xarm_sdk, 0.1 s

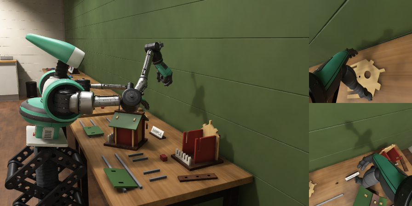R 615 -98 352, 4 55 -83, 72 -60 -36, 28, tips 15 25 124, 24 68 125, 6 68 125, -10 40 66, -21 39 60. L 673 355 57, 1 3 -100, -91 -40 -2, 96, tips 15 27 114, 21 -121 114, 4 -121 115, -13 -122 112, -29 -118 91. Base. Camera -79 -1439 576, 42 88 -23, 90 -43 2
right.set_servo_cartesian([614.7, -98.3, 351.8, -156.5, -25.0, 39.7])
right.set_gripper_position(245)
right.move_thumb(15.2, 25.5, 124.3)
right.move_index(23.7, 68.2, 125.2)
right.move_middle(6.2, 68.1, 124.9)
right.move_ring(-10.2, 40.0, 66.0)
right.move_little(-21.5, 38.9, 60.0)
left.set_servo_cartesian([673.4, 354.7, 57.3, -178.9, 1.6, -66.1])
left.set_gripper_position(850)
left.move_thumb(15.0, 27.3, 114.0)
left.move_index(21.0, -120.7, 114.3)
left.move_middle(3.8, -121.3, 115.3)
left.move_ring(-12.6, -122.5, 111.6)
left.move_little(-28.7, -117.9, 91.4)
base.move(0.0, 0.0, 0.0)

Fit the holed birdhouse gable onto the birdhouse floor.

right.set_servo_cartesian([615.3, -97.7, 351.5, -156.7, -25.1, 39.7])
right.set_gripper_position(246)
right.move_index(23.6, 68.1, 124.9)
right.move_middle(6.2, 68.8, 124.7)
right.move_ring(-10.4, 40.1, 65.8)
right.move_little(-21.3, 38.8, 60.1)
left.set_servo_cartesian([673.0, 354.0, 53.8, -178.9, 1.6, -66.1])
left.move_thumb(15.0, 27.5, 113.8)
left.move_index(21.0, -120.9, 114.2)
left.move_middle(3.8, -121.4, 115.3)
left.move_ring(-12.7, -122.4, 111.6)
left.move_little(-28.5, -118.9, 90.9)
